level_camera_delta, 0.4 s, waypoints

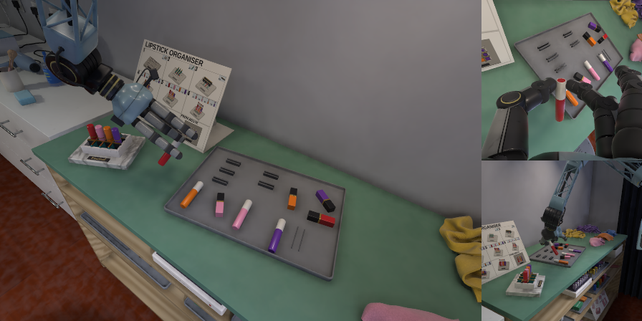R -145 415 579, 74 67 2, 36 -37 -86, 13, tips 0 -21 176, 30 95 176, 0 16 178, -30 95 176. Camera 581, 5 65 76, 100 -8 0

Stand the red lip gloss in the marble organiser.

R362470562527516457487t500512496i500500500m500484494r500500500
